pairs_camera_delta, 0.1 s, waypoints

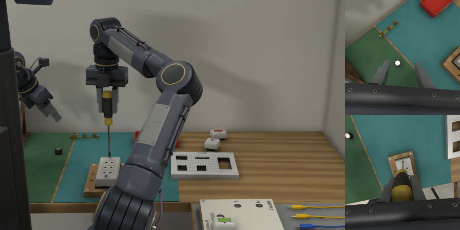R -184 -19 1530, -2 94 35, 99 7 -12, 29. L -374 -1 1655, 39 65 65, 70 25 -67, 50. Base. Camera 726, 0 -94 -35

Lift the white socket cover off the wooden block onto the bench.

R: position x=+0 y=-1 z=+0 rotation rx=+0.0 ry=+0.9 rz=-0.1 grip=-29 | L: position x=-1 y=+0 z=+0 rotation rx=+0.1 ry=-0.1 rz=+0.0 | base forward=+0 left=+0 turn_left=+0.0
